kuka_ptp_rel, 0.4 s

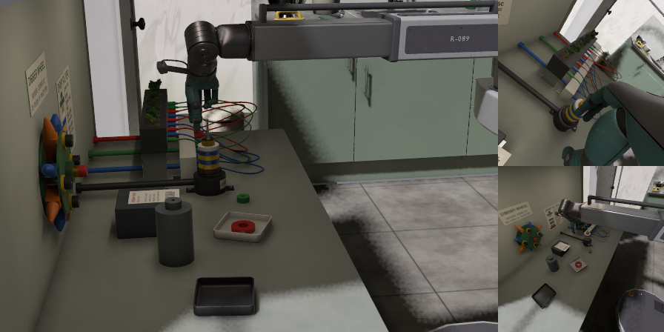R joints -5 92 286 -37 -95 94, 826 -43 1026, 0 1 -100, -1 -100 -1, 49, tips 15 15 122, 23 79 123, 6 79 123, -8 31 78, -18 32 71. Torso joints 705. Camera 906 1580 1486, -12 -94 -33, -99 13 -2

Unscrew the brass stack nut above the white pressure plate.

PTP_REL {A1 7.02, A2 0.58, A3 21.6, A4 2.38, A5 -10.71, A6 14.37}
GRIP(49.2)
